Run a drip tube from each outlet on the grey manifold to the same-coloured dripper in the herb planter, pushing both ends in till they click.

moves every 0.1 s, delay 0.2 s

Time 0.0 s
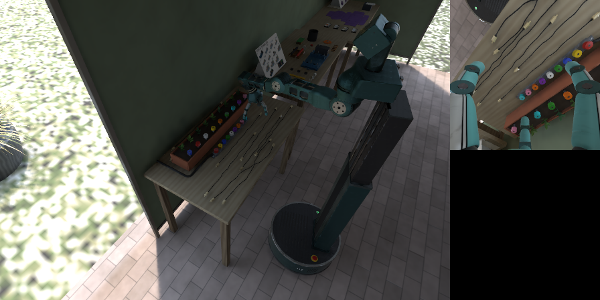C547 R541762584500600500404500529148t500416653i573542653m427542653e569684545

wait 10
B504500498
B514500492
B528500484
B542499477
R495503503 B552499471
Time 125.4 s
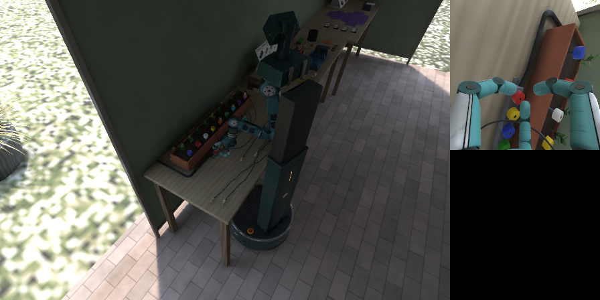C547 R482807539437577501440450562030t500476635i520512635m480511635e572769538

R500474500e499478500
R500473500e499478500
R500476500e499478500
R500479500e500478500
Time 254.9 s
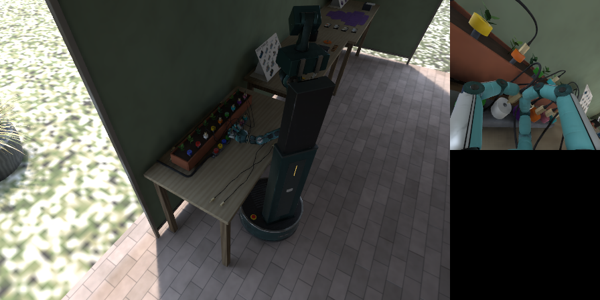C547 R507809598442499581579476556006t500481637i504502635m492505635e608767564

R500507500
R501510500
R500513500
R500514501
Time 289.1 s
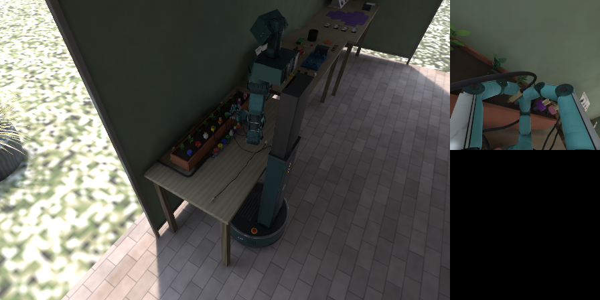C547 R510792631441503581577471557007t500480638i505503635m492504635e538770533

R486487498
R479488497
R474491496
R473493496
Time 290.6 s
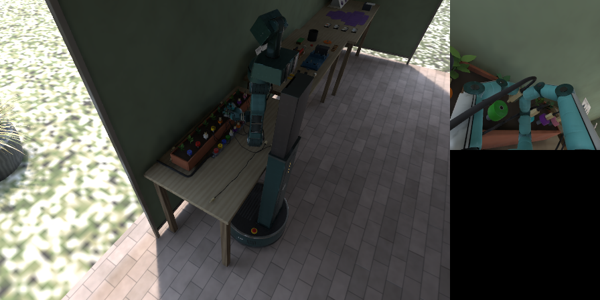C547 R498787629442503581577471557007t500480638i505503635m492504635e540770528

R501512500
R500509501501500500500
R500507501
R500506500
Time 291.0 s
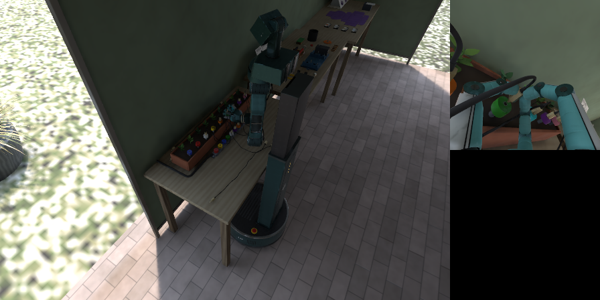C547 R498791629442500581577469556007t500480638i505503635m492504635e540770528

R500508499
R500511500
R500514501
R500515501
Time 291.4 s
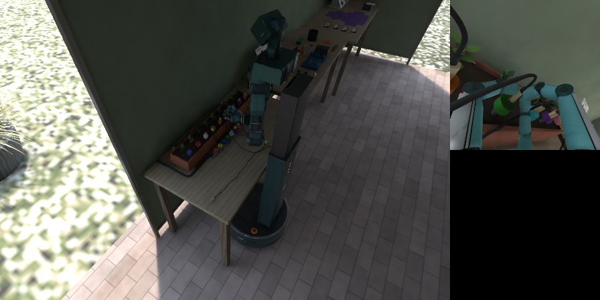C547 R498792629441499581577469555007t500480638i505503635m492504635e540770529

R499516501499500499500
R499516501
hold
hold
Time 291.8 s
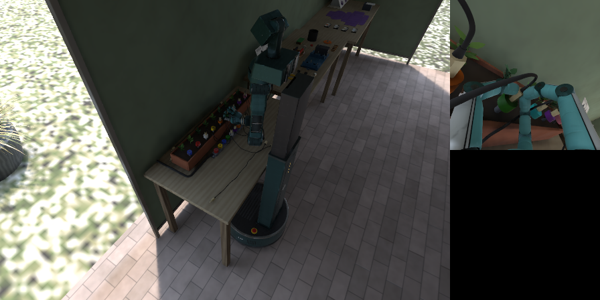C547 R498794629441498581577469555007t500480638i505503635m493504635e540770530

hold
hold
R500507500
R500502500t500527480
R500501500t500524484i485491482m517490482
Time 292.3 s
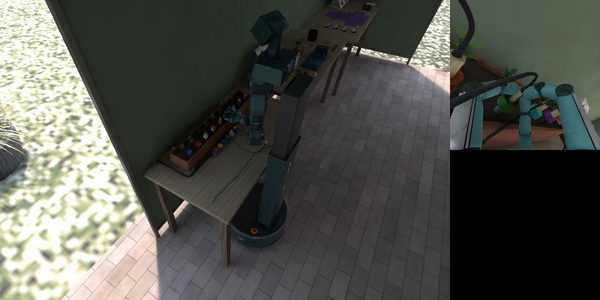C547 R498794629441499581577469555007t500480638i506503635m493504635e540770530

Rt500512493i498499495m504498494
Rt500504498i508505501m494504501
Rt500503498i511506502m492505501
Rt500504498i511506502m491505502
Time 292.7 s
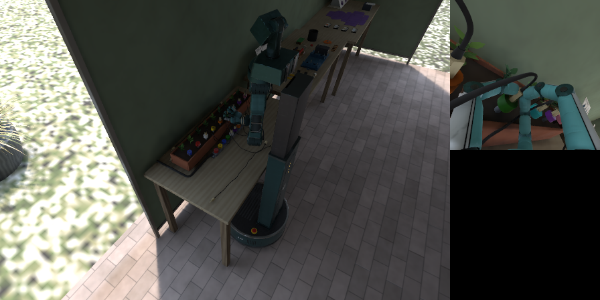C547 R498794629441500581577469556007t500480638i505503635m492504635e540770529

R501501500i508505502m493504502
Rt500504497i506503501m495503501
Rt500501497i506504501m495503500
R502500499t500499497i507504500m494504500
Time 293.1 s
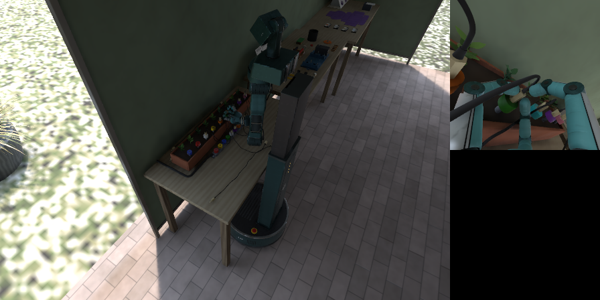C547 R498794629441500581577469556021t500481638i516509636m484509636e540770529

R503498497t500498498
Rt500498498i501500500
Ri497498500
Rt500499501
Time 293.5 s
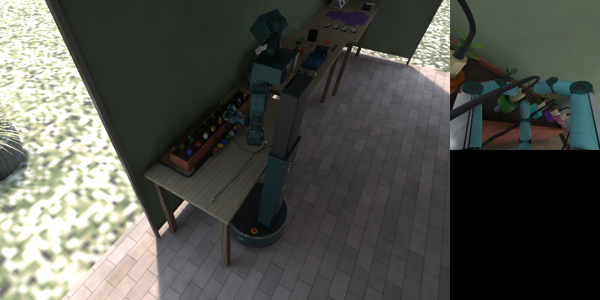C547 R499794629441500581577468556032t500479636i523513637m479512637e539770529

Ri497498500m501500500
R501500499t500498502i501500500m499500500
R503498496
R506495492t500496501i503502500m497502500
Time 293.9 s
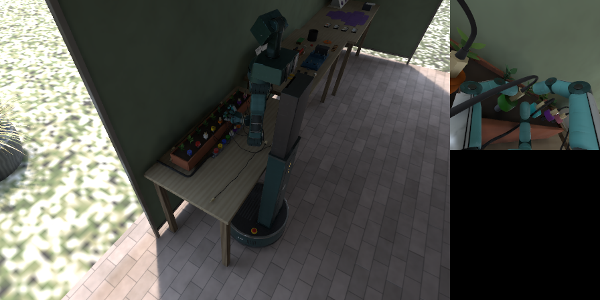C547 R499794628441500581577468556031t500478636i520512637m477513637e539770529

R509492488t500496500i503502500m498501500
R512490485m499500500
R513489482t500495500i505503500m497502500
R513489482499501500500t500498500i502501500m499500500
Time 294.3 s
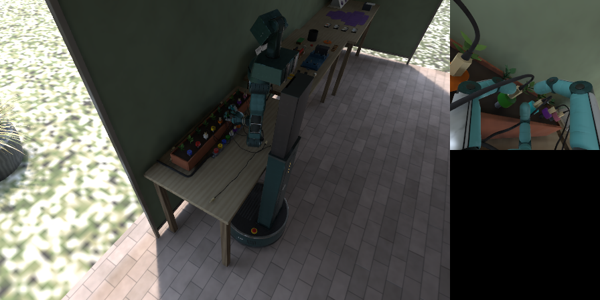C547 R501792625441500581577468556037t500474637i522513637m476514637e538769526

R516490486495503501500t500497500i503501500m498501500
R519492490490507503500
R519494493483511504500t500495502i505503503m496502503
R518495496478513504500t500498501i501501500m499501500
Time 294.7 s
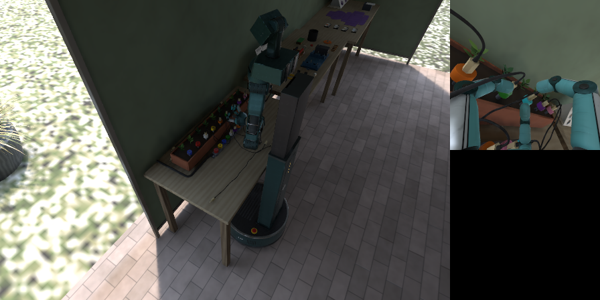C547 R507788618443502582578471555043t500471637i526515637m474515637e533768520

R517497497476514504500t500495504i505503506m495503506
R515499496476515504500t500497504i503502503m497502503
R513500495476515504500t500492509i507504510m493504510
R511500495475515504500t500494510i506503509m494503509
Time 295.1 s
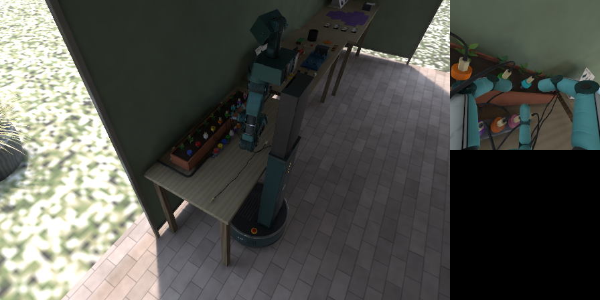C547 R515786616457524587588490546050t500467638i529517639m471517639e528765515

R510501494475516503500t500495507
R510501494476516503500
R509501494477517503500
R507501495477517503500
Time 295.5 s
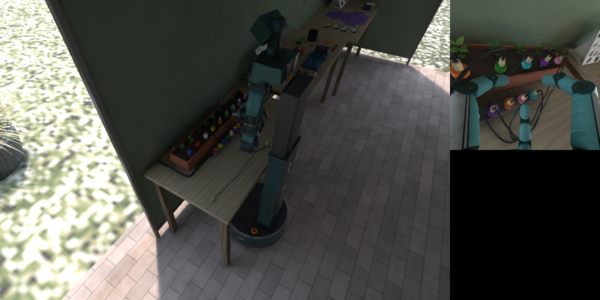C547 R521787614474553581596508526067t500459649i537521649m463521650e528764511

R505502496477517503500t500499500
R504501499477518503500
R502501501477518503500
R500502502477518503500
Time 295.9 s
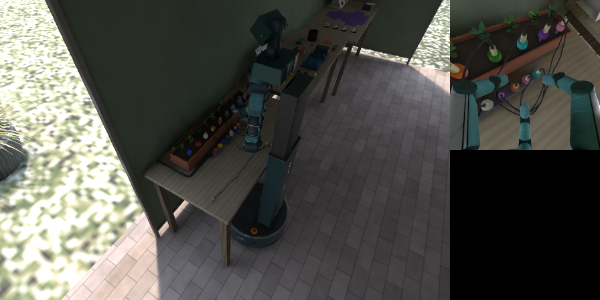C547 R524788611489576564599516498068t500458650i537521650m463521650e534765512

R500502502477518503500
R501501501477518503500
R504499498478517502500
R506498496479515502500
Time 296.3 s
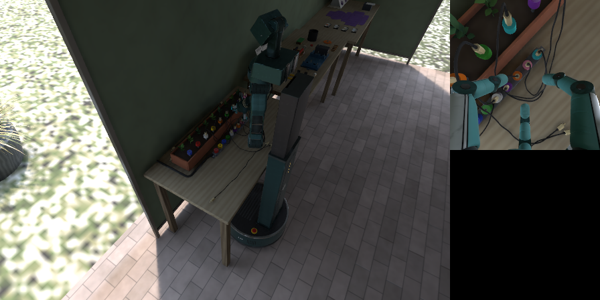C547 R525789611498593537593515468068t500458650i537521650m463521650e540769526

R506498495483512502500
R505498495488509501500
R503499496494505500500
hold
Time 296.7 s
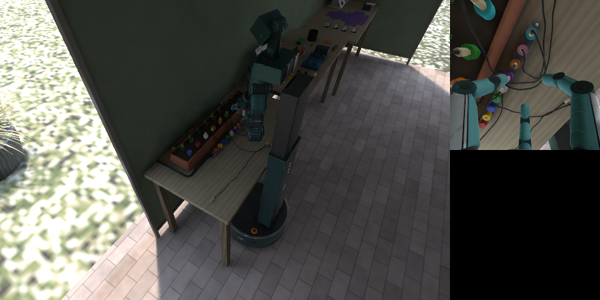C547 R527789609500600509583505445068t500458650i537521650m463521650e541771541

hold
hold
R500500500t500502497i498499497m502499497
Rt500505499i493496498m507496498
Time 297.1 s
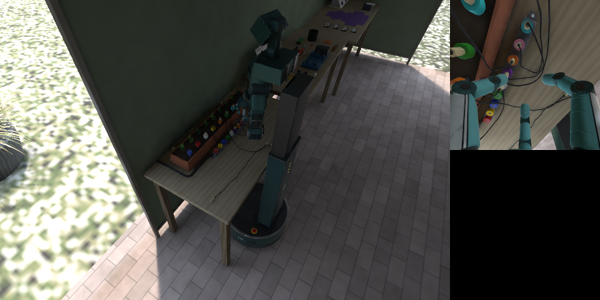C547 R528789608500600504581502441068t500458650i537521650m463521650e541771543

Rt500502497i499499497m501499497
Rt500506499i493496498m507496498
R500499500500499500500t500499498i501501497m499501497
R502497501502494498500t500502496i499500497m501500497
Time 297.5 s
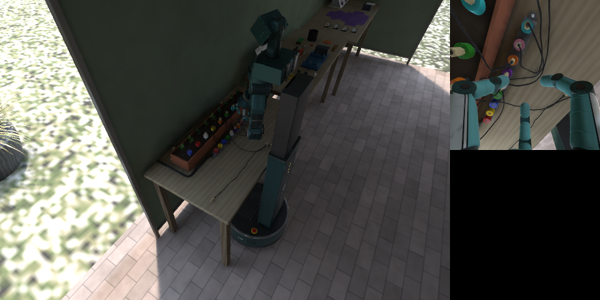C547 R528789608500600504581502441060t500461648i533519648m467519648e541771542

R505495501505489496500t500509496i490494496m510494496
R512501497508483493500t500500499i500500498m499500498
R521510491510479489500t500503499i496498498m503498498
R531519483509478486500t500509496i488493493m512493493
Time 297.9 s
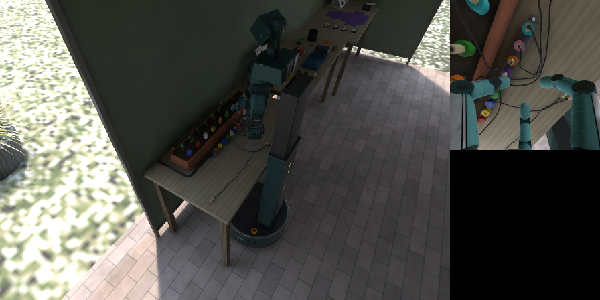C547 R529788608503600507585502448053t500465644i530517644m470517644e541771543

R539524477508479484500t500499499i502501500m498501500
R541525474507479482500t500504497i495497496m506497496
R539523474505479480500t500492501i510506502m490506502
R534518477504479480500
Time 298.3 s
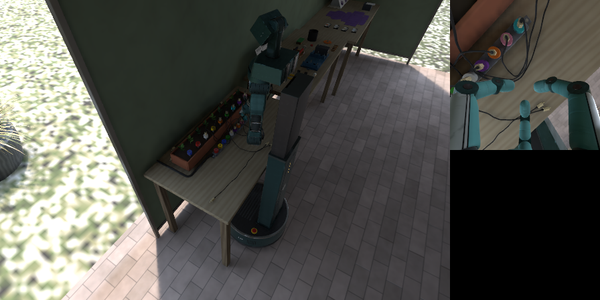C547 R541794602516596522596490476035t500472641i521512640m479512640e538770529

R529514481503479481500t500494501
R524510486501477482500
R520508489500476483500
R515506492499476485500
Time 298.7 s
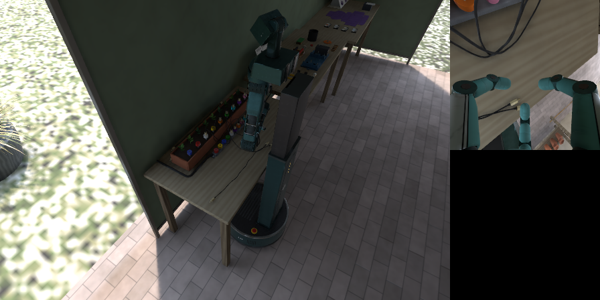C547 R556802593532587536593464503054t500464642i530517642m470517642e529766515

R512504495499476486500
R509503497498475486500
R507503497497474487500
R505504498496474488500
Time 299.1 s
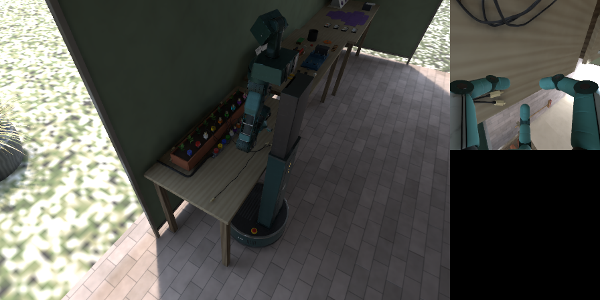C547 R563805589536580548577445533056t500464642i531518642m469518642e523764512

R504504498496474489500
R502504498495474490500
R501503498494474491500t500501499i500500499m500500499
R500504498494474491500
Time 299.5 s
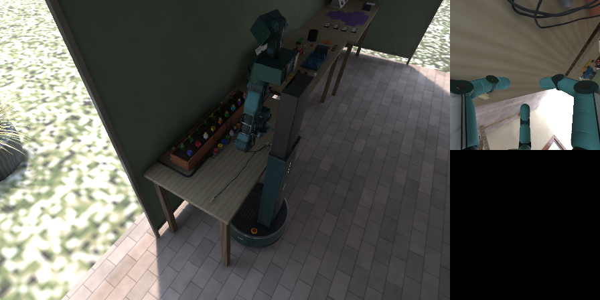C547 R566806589530577557548436560056t500464642i531518642m469518642e521763512

R500504497493474492500t500502497i498499497m502499497
R500504496492474492500t500503499i497498499m503498499
R500504496492474493500t500508497i490494496m510494496
R499505495492474493500t500502497i498499496m503499496
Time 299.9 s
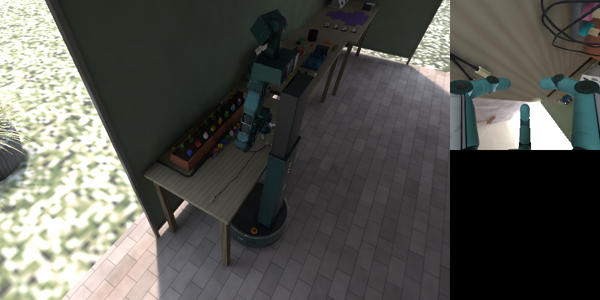C547 R565808587518579559513439578054t500465641i531518641m469518641e522764513

R500505494491474494500t500503499i495497497m505497497
R500504493490474494500t500510494i487492490m513492490
R501504493489474494500t500501499i498499500m501499500
R502504492489474495500t500499499
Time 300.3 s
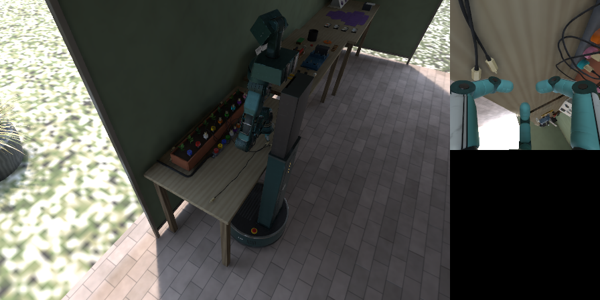C547 R565810585504585553477449583042t500469637i525514637m475514637e523765515

R503504492489475495500t500498502i505503504m495503504
R504503492489477496500
R504503492489479496500t500503500
R504504493491483497500t500502500m501500500
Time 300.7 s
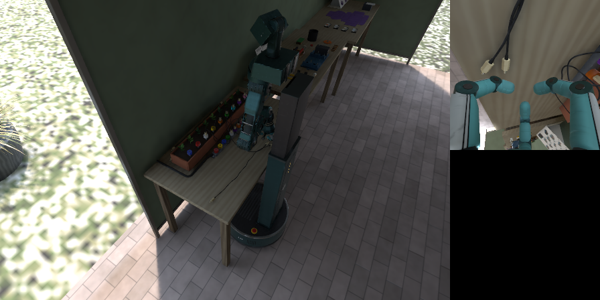C547 R565812581493592539444465575036t500472636i522513636m478513636e526766517

R503504496493487497500
R501502498
R500501499499498499500
hold
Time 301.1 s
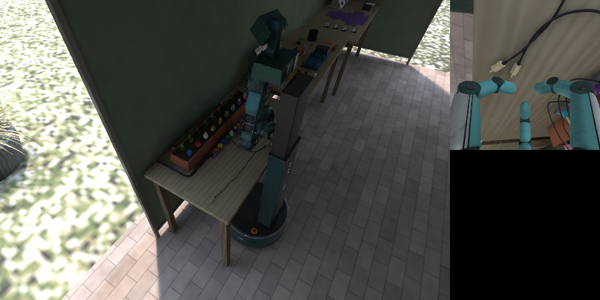C547 R567813578490597524425477561034t500475636i522513636m478513636e528767519

R500500500
R500501500499500500500
R501506498496499500500
R501513496492499500500
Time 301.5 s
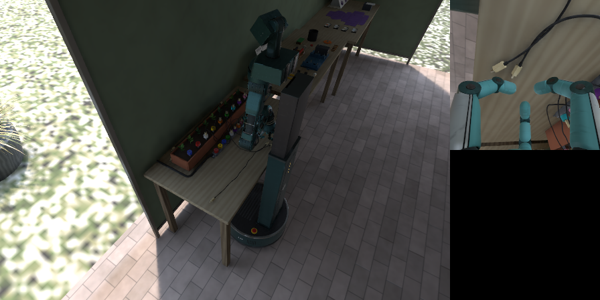C547 R567814578490597522423478560034t500475637i522513636m478513636e528767519

R501516494489499500500
R501517494489499499500
R501519495491499496500
R501522496493499494500
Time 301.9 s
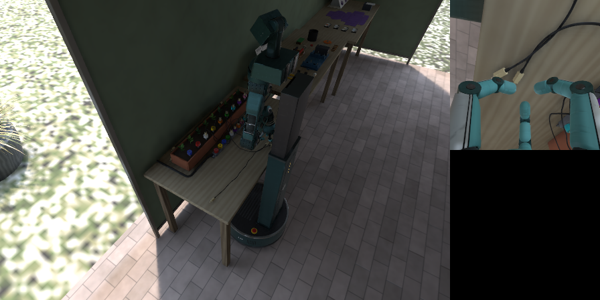C547 R567818576490599512422484561034t500475637i522513636m478513636e530768521

R500518498495499494500
R500513500497499495500
R500508500498500497500
R500505500499500498500
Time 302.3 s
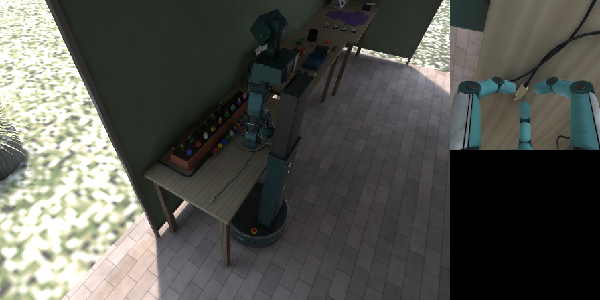C547 R568826574496600501421496561034t500475637i522513636m478513636e534768522

R500503500
Rt500499501
R500501500500500501500
Rt500501501i498499500m502499500
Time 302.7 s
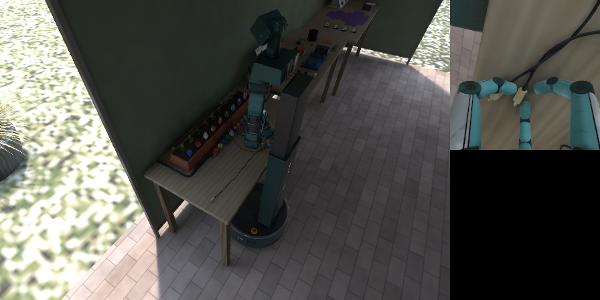C547 R568828574500600499421500561033t500476636i522513636m478513636e535768522

Rt500504500i496498500m504498500
R500500500
Rt500504500i496498500m504498500
Rt500503500i496498500m504498500
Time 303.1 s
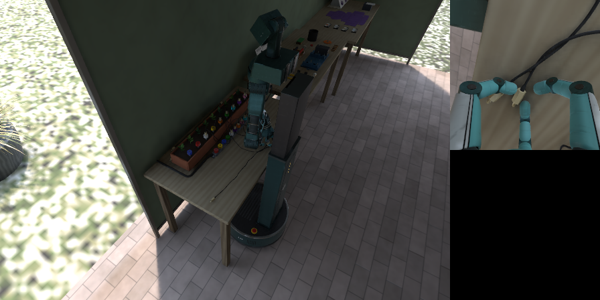C547 R568829574499600499421500561030t500477636i521512636m480512636e535768522

Rt500503500i496498500m504498500
Rt500498500i496498500m504498500
Ri496498500m504498500
Ri496498500m504498500
